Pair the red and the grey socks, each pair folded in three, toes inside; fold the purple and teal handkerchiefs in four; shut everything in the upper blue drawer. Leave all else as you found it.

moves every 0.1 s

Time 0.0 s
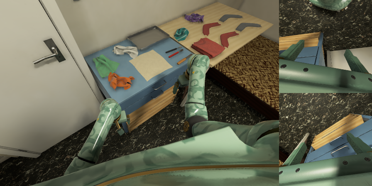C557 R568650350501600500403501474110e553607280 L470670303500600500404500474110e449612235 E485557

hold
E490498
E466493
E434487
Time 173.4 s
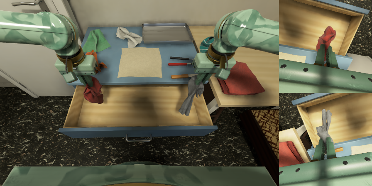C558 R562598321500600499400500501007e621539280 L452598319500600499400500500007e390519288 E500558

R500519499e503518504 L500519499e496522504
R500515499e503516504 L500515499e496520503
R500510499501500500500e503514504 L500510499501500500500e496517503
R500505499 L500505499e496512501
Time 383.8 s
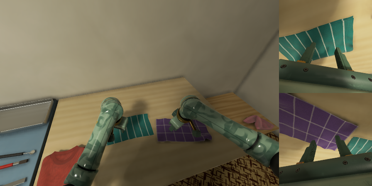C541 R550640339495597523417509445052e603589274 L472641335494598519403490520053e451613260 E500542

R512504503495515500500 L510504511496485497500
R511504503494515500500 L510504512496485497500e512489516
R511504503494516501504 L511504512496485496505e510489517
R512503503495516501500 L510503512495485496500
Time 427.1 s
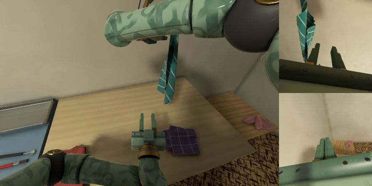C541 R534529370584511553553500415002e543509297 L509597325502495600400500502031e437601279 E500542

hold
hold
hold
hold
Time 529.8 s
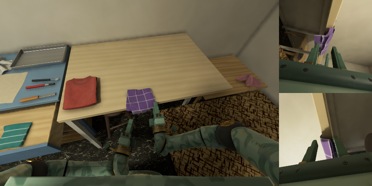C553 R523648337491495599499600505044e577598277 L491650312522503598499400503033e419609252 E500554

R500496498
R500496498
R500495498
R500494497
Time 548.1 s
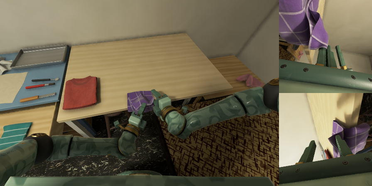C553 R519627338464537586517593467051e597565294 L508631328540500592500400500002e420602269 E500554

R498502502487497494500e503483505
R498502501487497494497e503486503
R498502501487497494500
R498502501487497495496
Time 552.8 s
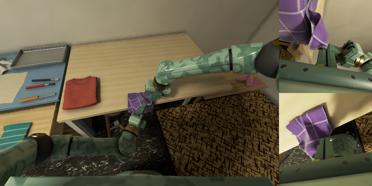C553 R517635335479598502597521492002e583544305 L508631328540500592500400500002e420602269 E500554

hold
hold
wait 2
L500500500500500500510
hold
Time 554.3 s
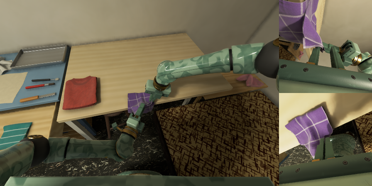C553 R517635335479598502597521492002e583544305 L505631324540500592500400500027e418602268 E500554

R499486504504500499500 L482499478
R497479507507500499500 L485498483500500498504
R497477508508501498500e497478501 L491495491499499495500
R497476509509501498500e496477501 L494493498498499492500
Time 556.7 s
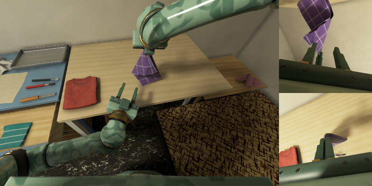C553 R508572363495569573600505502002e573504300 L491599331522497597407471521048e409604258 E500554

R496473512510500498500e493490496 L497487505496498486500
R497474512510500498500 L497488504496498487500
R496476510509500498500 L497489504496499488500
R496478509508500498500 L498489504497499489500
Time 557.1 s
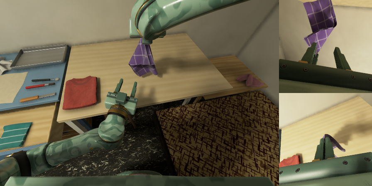C553 R507561368497558582600501503002e570501299 L490594333520499598402491520048e411605257 E500554

R497481508507500498500 L498490503498499490500
R499486506505500499500 L498494502498499493503
L499497501
R500498500
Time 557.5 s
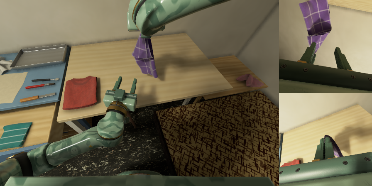C553 R506557370498553585600500502002e569499298 L489592334519500598402500519051e412606256 E500554

hold
hold
hold
hold
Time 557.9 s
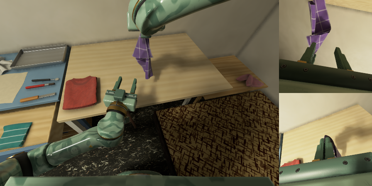C553 R506557370498553585600500502002e569499298 L489592334519500598402500519051e412606256 E500554

hold
hold
hold
hold
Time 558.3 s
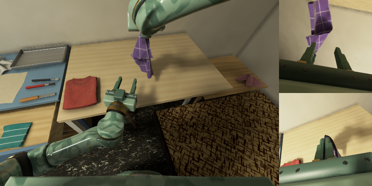C553 R506557370498553585600500502002e569499298 L489592334519500598402500519051e412606256 E500554

hold
hold
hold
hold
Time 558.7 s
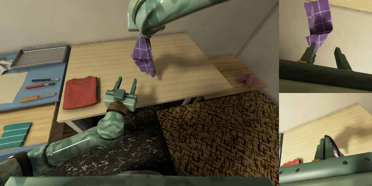C553 R506557370498553585600500502002e569499298 L489592334519500598402500519051e412606256 E500554

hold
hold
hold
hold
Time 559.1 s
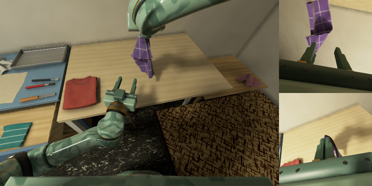C553 R506557370498553585600500502002e569499298 L489592334519500598402500519051e412606256 E500554

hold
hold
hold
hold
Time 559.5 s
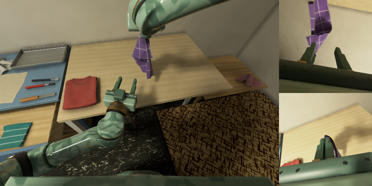C553 R506557370498553585600500502002e569499298 L489592334519500598402500519051e412606256 E500554

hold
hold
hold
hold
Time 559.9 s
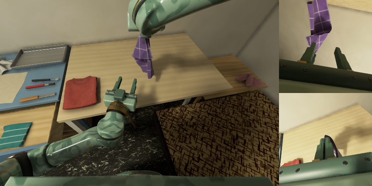C553 R506557370498553585600500502002e569499298 L489592334519500598402500519051e412606256 E500554

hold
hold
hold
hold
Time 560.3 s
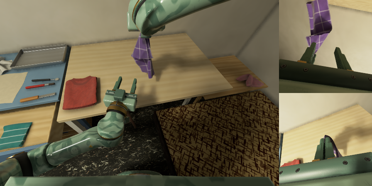C553 R506557370498553585600500502002e569499298 L489592334519500598402500519051e412606256 E500554

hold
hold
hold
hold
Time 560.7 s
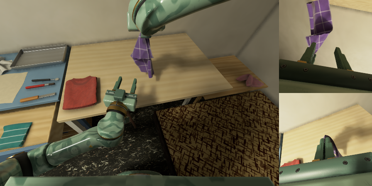C553 R506557370498553585600500502002e569499298 L489592334519500598402500519051e412606256 E500554

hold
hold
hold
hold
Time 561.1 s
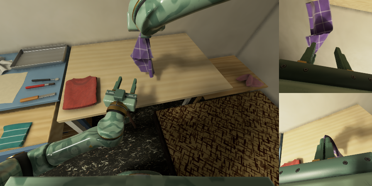C553 R506557370498553585600500502002e569499298 L489592334519500598402500519051e412606256 E500554

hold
L505497502499497499500e511502503
L510495505498494497500e524506504
L513494507498492497500e533509503
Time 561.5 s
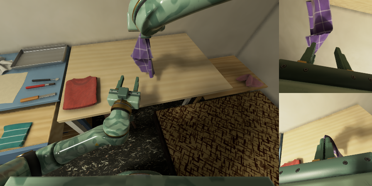C553 R506557370498553585600500502002e569499298 L492591336513501599401503513051e417607257 E500554

L514494508498491497497e538510503
L516493508497490496500e543508503
L517492509497489495500
L518492509497489495500
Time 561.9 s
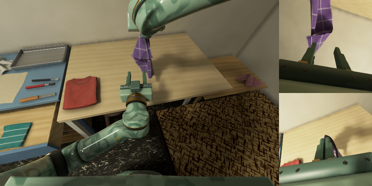C553 R506557370498553585600500502002e569499298 L499588340497505600400509497048e436610258 E500554

L517493508497490496500
L511495505498493498500e522494512
Le498491522
Le487490524
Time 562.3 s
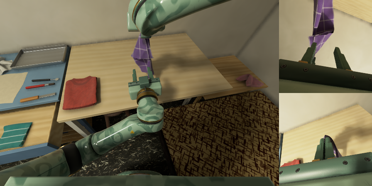C553 R506557370498553585600500502002e569499298 L503587342489508599401512488048e446608263 E500554

L503498502499498499500e500491518
L512495506498493497500e526493509
L518493509497489495500e541492505
L518492509497489495500e543488504
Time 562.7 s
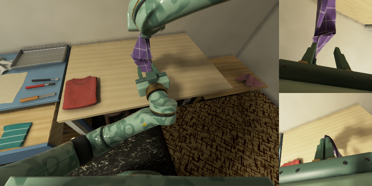C553 R506557370498553585600500502002e568499298 L508584345478512597404516476048e454604269 E500554

L513494506497492497500e528487508
L506497502e506488517
L501499500e492488523
L499500500500500500500e488486524
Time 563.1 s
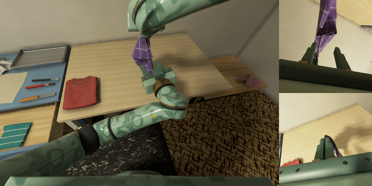C554 R506557370498553585600500502002e569499298 L511583346473514595406517471048e460599275 E500554

Le490484523
L502499501500499499500e497485519
L507496504498495498500e514488509
L512495506497492497500e528489501
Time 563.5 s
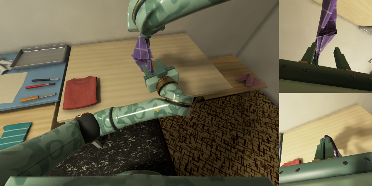C554 R506557370498553585600500502002e569499298 L513583347469516594408519466048e460593282 E500554

L513495505498492497500e528488499
L511495503498494497500e522490499
hold
L501499500
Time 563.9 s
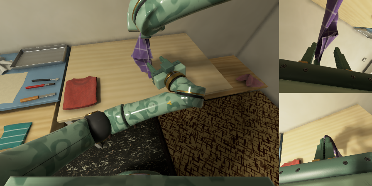C553 R506557370498553585600500502002e568499298 L516582349463519591411521459048e469589282 E500554

L500499500500500500500
hold
hold
hold
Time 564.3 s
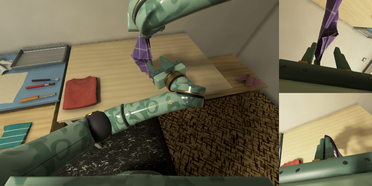C553 R506557370498553585600500502002e569499298 L516581349463519591411521459048e469589282 E500554

hold
hold
hold
hold
L496501506501502500500
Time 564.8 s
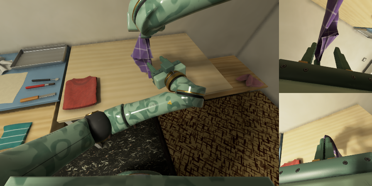C553 R506557370498553585600500502002e569499298 L516581349463519591411521459048e469589282 E500554

L493503512502504500500
L492504514502506499500
L493504513501506499500
L494502512
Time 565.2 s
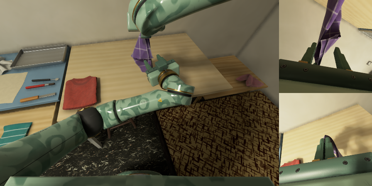C554 R506557370498553585600500502002e569499298 L513583355470517594409523466048e461588286 E500554

L495502511
L496502511
L496501511
L496501511
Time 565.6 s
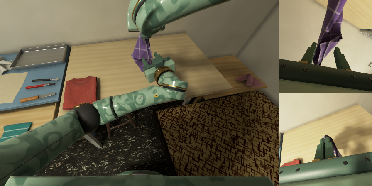C553 R506557370498553585600500502002e569499298 L511584360470517594408523467048e459586288 E500554

L497502510e496494507
L498501506e497495505
hold
hold
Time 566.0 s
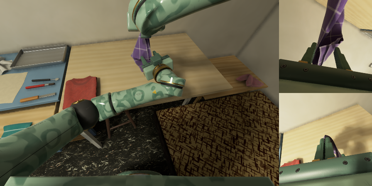C554 R506557370498553585600500502002e569499298 L511585363470517594408523467048e459585290 E500554

R500500499
L500499499
hold
hold
L500500499500500500486
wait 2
L500499500
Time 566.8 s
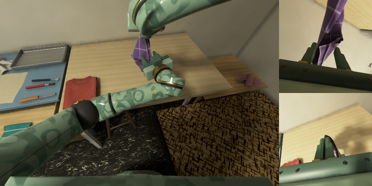C553 R506557370498553585600500502002e569499298 L511585363470517594408523467048e458585290 E500554

hold
hold
hold
hold
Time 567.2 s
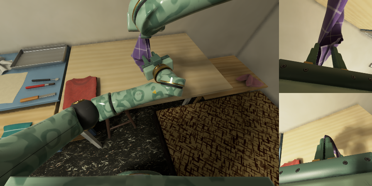C553 R506557370498553585600500502002e569499298 L511584363470517594408523467034e459585290 E500554

L500499499500500500488
hold
hold
L500500500500500500490
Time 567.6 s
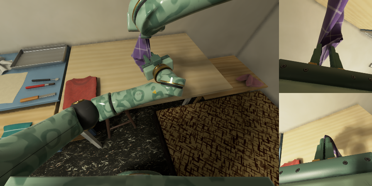C553 R506557370498553585600500502002e569499298 L511584363470517594408523467022e459585290 E500554

hold
hold
hold
hold
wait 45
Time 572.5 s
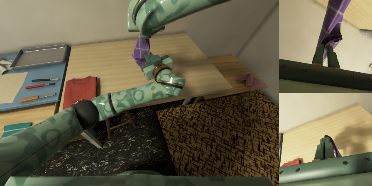C553 R506557370498553585600500502002e569499298 L511584363470517594408523467012e459585290 E500554

L500499499500500500494
L500499499500500500494
L500500499500500500495
hold
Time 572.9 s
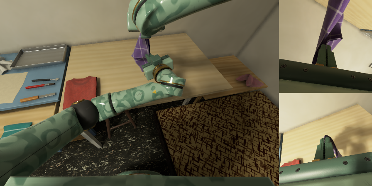C553 R506557370498553585600500502002e569499298 L511584363470517594408522467002e459585290 E500554

hold
hold
hold
hold
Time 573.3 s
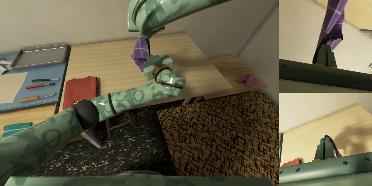C553 R506557370498553585600500502002e569499298 L511585363470517594408522467002e459585290 E500554

hold
hold
hold
hold
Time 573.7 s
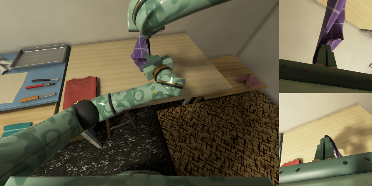C553 R506557370498553585600500502002e569499298 L511585363470517594408522467002e459585290 E500554

hold
hold
R501499498499502503500 L497499498499503503500
R502498497498505505500 L494499497498506506500
R502498497497506506500 L493498497497508507500
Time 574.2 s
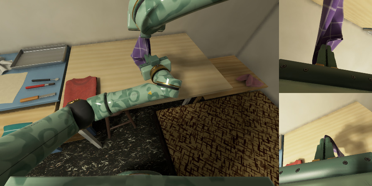C553 R506557369499555584600505498002e569499298 L509584362475518595405516472002e455585291 E500554

R502498497497506507500 L492498496496508508500
R503498496496506508500 L492498496495509509500
R503498495496507508500 L492497496495509509500
R503499495496508509500 L491497496495510510500e475492508
